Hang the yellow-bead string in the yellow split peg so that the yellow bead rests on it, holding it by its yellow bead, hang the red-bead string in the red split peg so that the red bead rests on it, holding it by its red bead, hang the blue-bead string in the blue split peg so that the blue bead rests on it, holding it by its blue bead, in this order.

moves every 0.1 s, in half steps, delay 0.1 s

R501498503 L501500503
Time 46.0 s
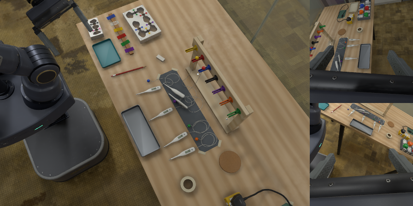C568 R379654260568557545571462440110e292606294 L443645359556553436418529451110e360616337

hold
L509500504500498500500
R499500502 L522500507500494500500
L534502511502492501500e512490508
L546504514503488499500e513488513
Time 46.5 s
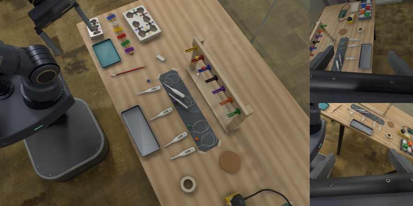C568 R379654260568557545571462440110e292606294 L446645359558553438419529449110e361615338

L558504518503486499500e519486515
L570506521503482499500e526482518
L584508523503478499500e531480521
L594508525501476498500e535478524
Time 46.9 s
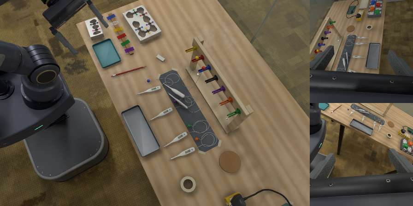C568 R379654260568557545571462440110e292606294 L459647363564555446425530441110e366611341

L601510525499474497500e540478527
L606512526499472497500e543476529
L609516525498468496500e547476530
L610518524496468495500e549480531
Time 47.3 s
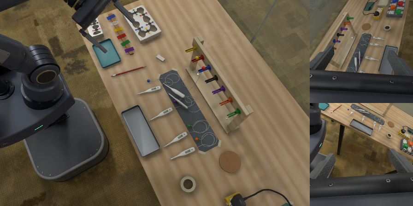C568 R379654260568557545571462440110e292606294 L481649368573554459437530428110e376606348

L611522522496466495500e554482534
L606524519493464496500e555484537
L601526515492462494500e558484539
L596530515489462495500e561488542
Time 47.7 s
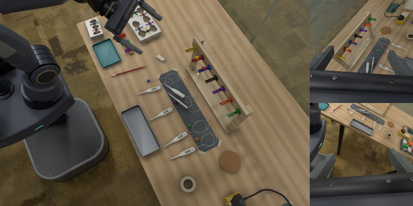C568 R379654260568557545571462440110e292606294 L504654372583551476458528414110e388602356

L588534514486462495500
L575538510485460497500
L562538508487460498500
L552542506486460500500
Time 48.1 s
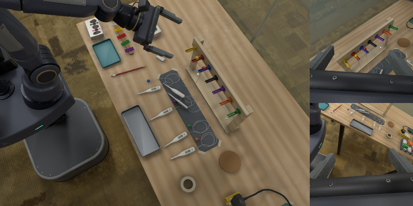C568 R379654260568557545571462440110e292606294 L522662374588547495484520403110e402601365

L541542504486462500500
L531544504484462502500
L521542502486466503500
L511542502487466505500
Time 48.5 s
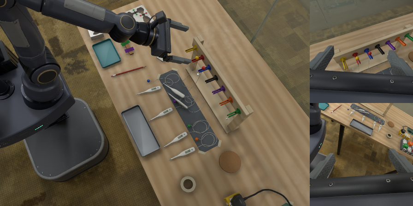C568 R379654260568557545571462440110e292606294 L530672375586549514511510401110e414603373

L502538501489468505500
L496536499489472505500
L494534498491476506500
L491528499494478505500
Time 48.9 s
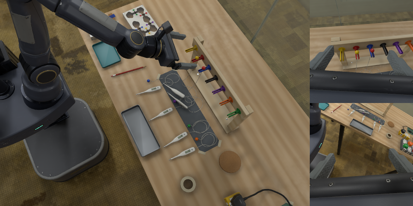C568 R379654260568557545571462440110e292606294 L531680375579554528532503405110e422606379

L488522499494482505500
L488518499495484504500
L490512500496488502500
L493506500498494503500
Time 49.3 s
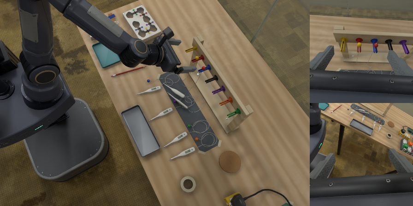C568 R379654260568557545571462440110e292606294 L529685374573558536544500410110e427608382

L496502499499498502500
L497500501
hold
hold
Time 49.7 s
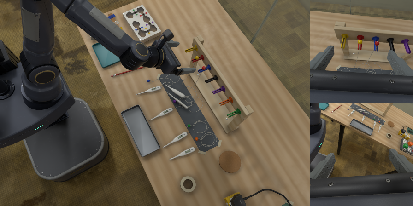C568 R379654260568557545571462440110e292606294 L528686374572559537546500411110e427608382

hold
hold
L496498502
L495496504
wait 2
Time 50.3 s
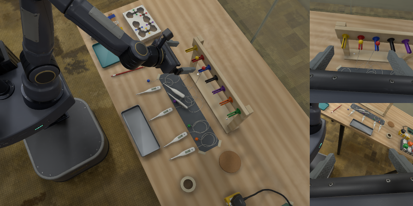C568 R379654260568557545571462440110e292606294 L528685375572559537546500411110e427608382

hold
L505504503500500500460
L510510507500500500460
L515514510500500500460
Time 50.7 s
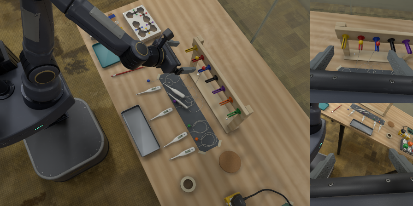C568 R379654260568557545571462440110e292606294 L530687375572559537546500411110e428609383

L518514512e527516521
L518516512
L519516515500498500460
L518514510498500499460
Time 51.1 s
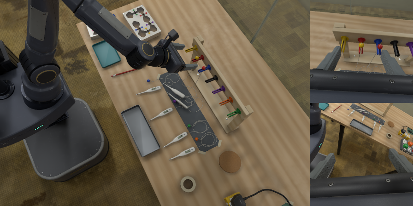C568 R379654260568557545571462440110e292606294 L533690378572559538546500411067e434612387

L519514511498500499461
L518516512
L518518512
L522518515
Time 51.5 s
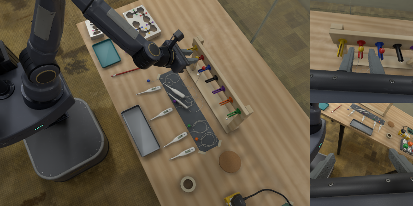C568 R379654260568557545571462440110e292606294 L538694380572559537546500411028e439616389

L523518513
L518512510
L510506507
L502502504
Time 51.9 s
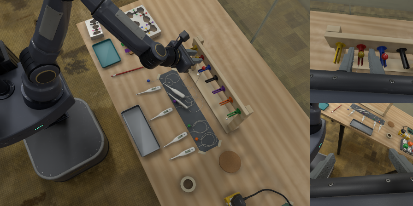C568 R379654260568557545571462440110e292606294 L542697382572559537546500411028e443619391

hold
hold
L497498501500500500472
hold
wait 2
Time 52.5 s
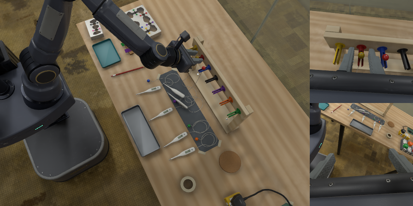C568 R379654260568557545571462441110e292606294 L542698382572559537546500411020e443619392

hold
hold
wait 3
L494492498
L488488497
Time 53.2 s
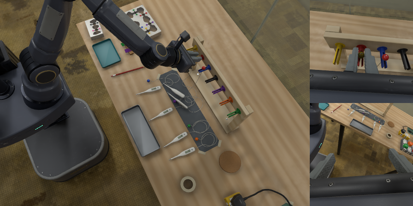C568 R379654260568557545571462440110e292606294 L542697382572559537546500411012e443619391

L475488490
L464490485
L455490489
L452492499
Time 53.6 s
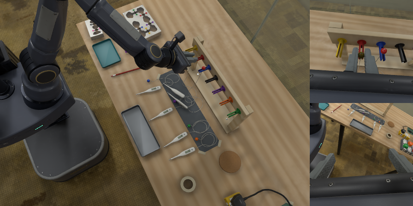C568 R379654260568557545571462441110e292606294 L535695379572559537546500411012e438615388

L461496522
L472500541
L484502542500500500500
L492500533
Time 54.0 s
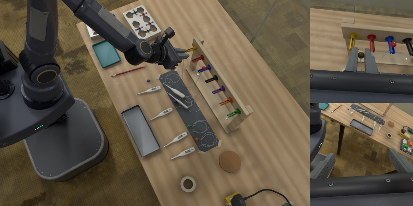C568 R379654260568557545571462441110e292606294 L529695385572559537546500411012e431611385

L498498525
L499500519
L499500512
hold
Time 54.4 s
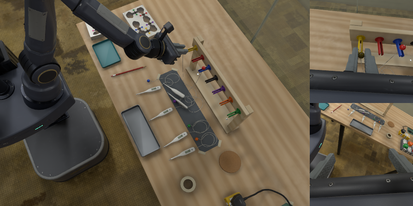C568 R379654260568557545571462440110e292606294 L529695389572559537546500411012e430610385

hold
L497498501
hold
hold
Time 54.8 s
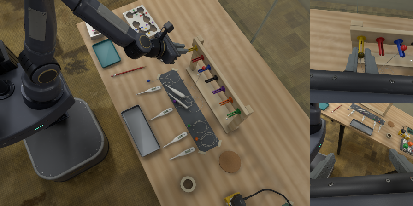C568 R379654260568557545571462440110e292606294 L529695389572559537546500411012e430610385

hold
hold
hold
hold
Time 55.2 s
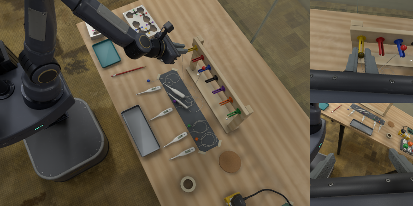C568 R379654260568557545571462441110e292606294 L529695389572559537546500411012e430610385

hold
hold
hold
L504498505
L509496508
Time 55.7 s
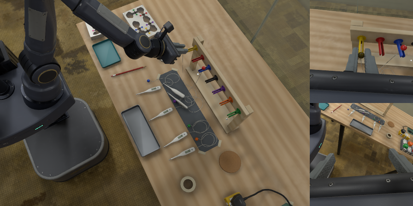C568 R379654260568557545571462440110e292606294 L530695390572559537546500411012e430610385

L514498512
L517500511
L519502511
L519504511
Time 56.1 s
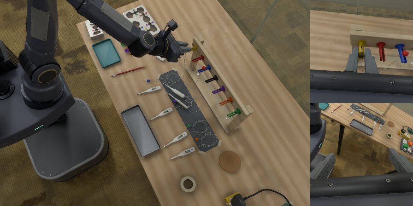C568 R379654260568557545571462440110e292606294 L533696392572559537546500411012e433612387

L518506512501500498500e517516521
L518506512
L513506509
L508506503
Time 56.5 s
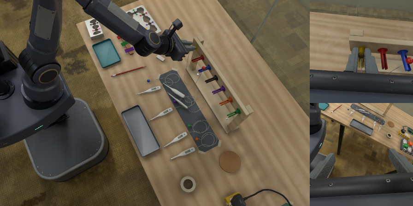C568 R379654260568557545571462441110e292606294 L538697394572558538546500411012e436615391

hold
hold
hold
hold
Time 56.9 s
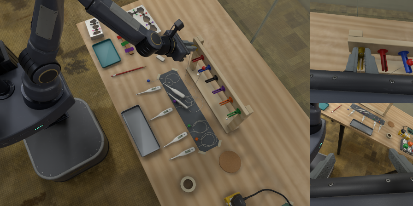C568 R379654260568557545571462441110e292606294 L538698394572558538546500411012e437615391

hold
hold
hold
hold
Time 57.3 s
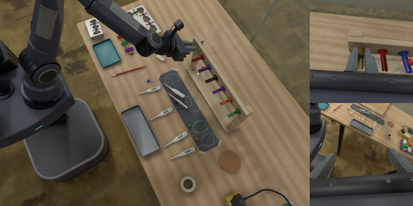C568 R379654260568557545571462441110e292606294 L538698394572558538546500411012e437615391

hold
L499498502500500500516
hold
hold
hold
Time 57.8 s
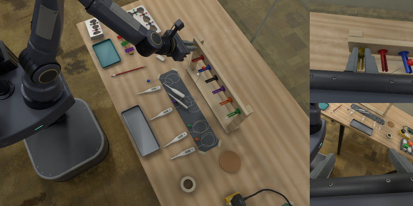C568 R379654260568557545571462441110e292606294 L538698394572558538546500411012e437616391

L497498501
hold
hold
L494496498
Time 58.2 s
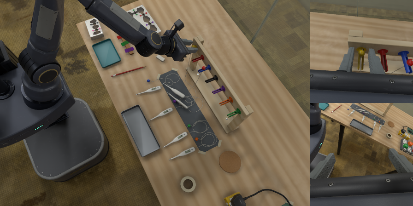C568 R379654260568557545571462441110e292606294 L538698394572558538546500411028e437615391

L489490495
L478482490
L468474483
L475474469
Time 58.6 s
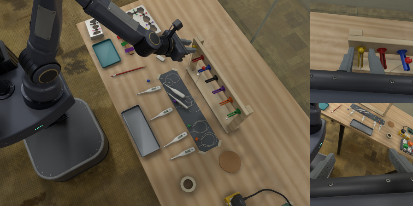C568 R379654260568557545571462441110e292606294 L535696392572558538546500411028e433612388

L497482452
L517490436
L528496427
L529498428
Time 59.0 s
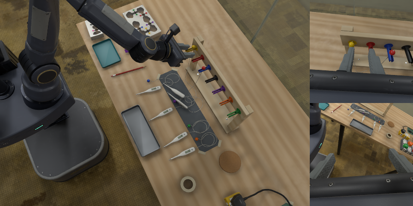C568 R379654260568557545571462440110e292606294 L536692381572558538546500411028e437614388

L527498436
L520496453e537526506
L511496469e525518505
L505498486
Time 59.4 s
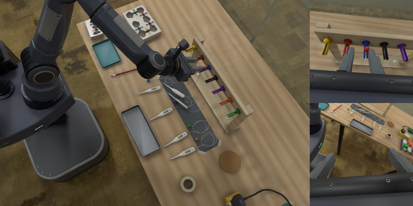C568 R379654260568557545571462440110e292606294 L541692369572559538546500411028e446620389

hold
hold
L499498502
L505504506498502499500
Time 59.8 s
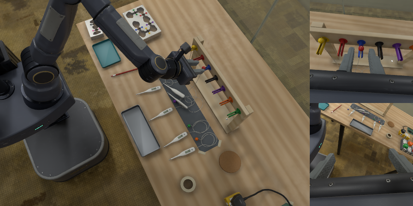C568 R379654260568557545571462440110e292606294 L542692368572558538546500411028e446621389

L513512509
L520518513
L524520514
L519516511
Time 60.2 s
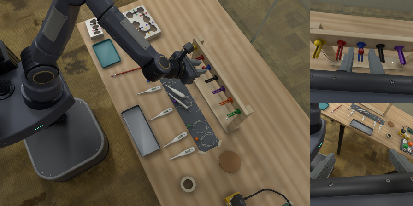C568 R379654260568557545571462440110e292606294 L546696370572558537546499411028e450624391

L512510508
hold
hold
hold
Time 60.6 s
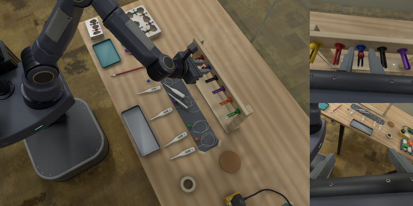C568 R379654260568557545571462440110e292606294 L548698371573558537545499411028e451625391

L497498501500500500472
hold
hold
hold
hold
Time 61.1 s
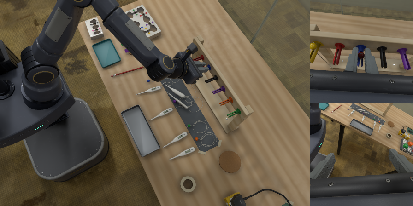C568 R379654260568557545571462440110e292606294 L548698371572558537545500411013e451625391

hold
hold
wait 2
L493492500
L488486497
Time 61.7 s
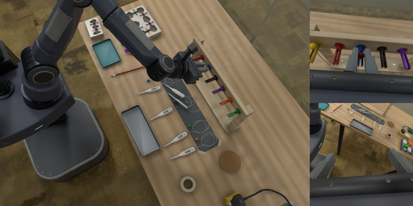C568 R379654260568557545571462440110e292606294 L548698371572558537545500411012e451625391

L475486490
L462488484
L453492487
L451492501
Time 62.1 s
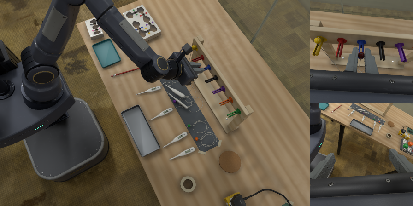C568 R379654260568557545571462440110e292606294 L541695368573558537545499411012e447621389

L460494523
L472498541500500500500
L485500543
L491500535
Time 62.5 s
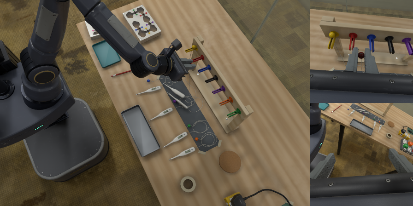C568 R379654260568557545571462441110e292606294 L535695374573558537545500411012e439616388

L496498524
L498500518
L498500513
L498498506
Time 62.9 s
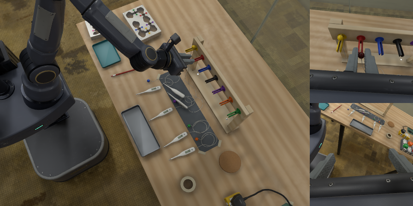C568 R379654260568557545571462440110e292606294 L535695378573558537545500411012e437615388

hold
hold
hold
hold
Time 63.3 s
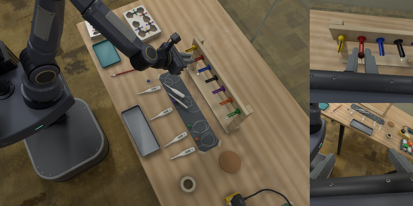C568 R379654260568557545571462440110e292606294 L535695378573558537545500411012e437614388

hold
hold
hold
hold
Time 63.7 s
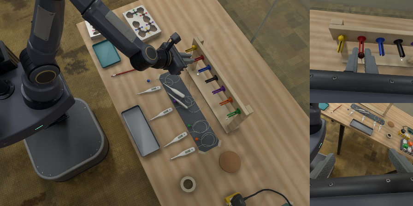C568 R379654260568557545571462441110e292606294 L535695378573558537545500411012e437615388

L504498505
L509500508e508508510
L514500512e511512512
L518500512
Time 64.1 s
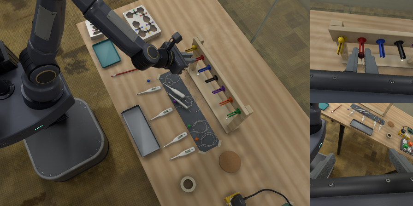C568 R379654260568557545571462440110e292606294 L537695380572558537545500411012e439616390

L519502511
L518504510
L519506511
L519506511
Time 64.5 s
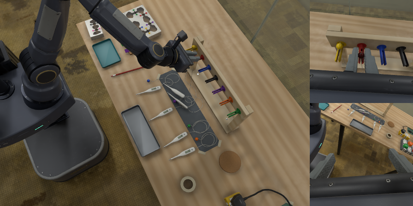C568 R379654260568557545571462440110e292606294 L541697382572558537545500411012e442618391

L514506507
L507506504
hold
hold
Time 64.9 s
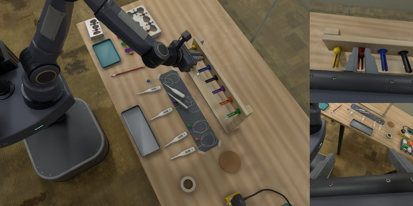C568 R379654260568557545571462440110e292606294 L544698383573558537545500411012e444620393

L497498501
hold
L497498501500500500516
hold
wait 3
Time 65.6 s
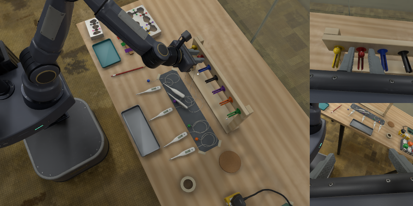C568 R379654260568557545571462441110e292606294 L544698383573558537545500411028e444620392

hold
L497496501
L489492498
L478486493
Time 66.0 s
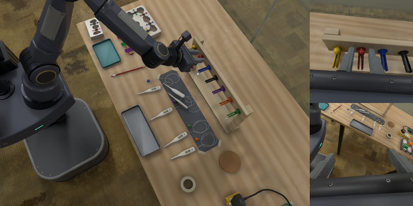C568 R379654260568557545571462441110e292606294 L543698383573558537545500411028e443620392

L459482486
L439482483
L419494481
L401510481
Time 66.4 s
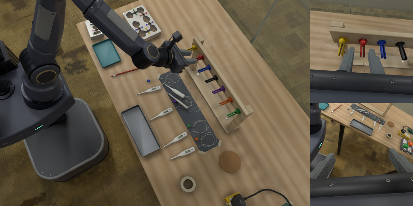C568 R379654260568557545571462441110e292606294 L532695379573558537545500411028e435613387

L399538489498500503500
L409562499496500507500
L422582508496498509500
L432592512496498509500e541526533
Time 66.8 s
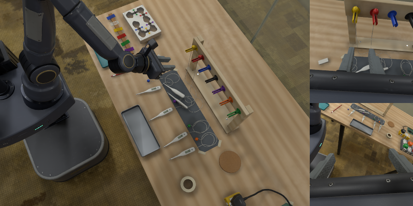C568 R379654260568557545571462441110e292606294 L511709378570562536546500411028e430610384

L438596513496500509500e555540544
L438596513496500509500e561550549
L437594511497500508500
L436592512497500508500
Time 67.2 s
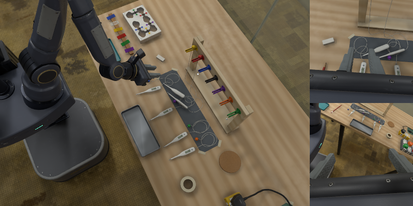C568 R379654260568557545571462440110e292606294 L500727380566566534546500411028e443620394

L442586511494500508500
L452572511496498507500
L464552507
L476532503499500504500
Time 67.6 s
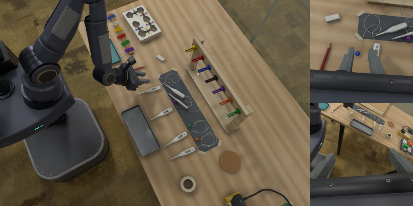C568 R379654260568557545571462440110e292606294 L489743382563570533546500411028e454635402

L489514502
L496502502500500500500
hold
hold
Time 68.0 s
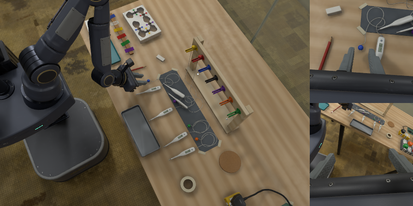C568 R379654260568557545571462441110e292606294 L488745382563571532546500411028e455637403

L502506504
L507514507
L517522511
L522528515499500502500e508528520
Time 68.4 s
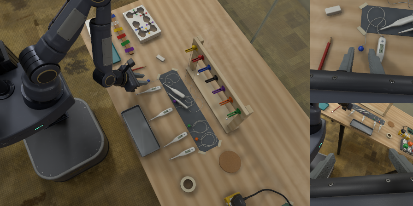C568 R379654260568557545571462441110e292606294 L490748383563571532546500411028e457640405

L520526513
L515520510
L511512505
L507508504
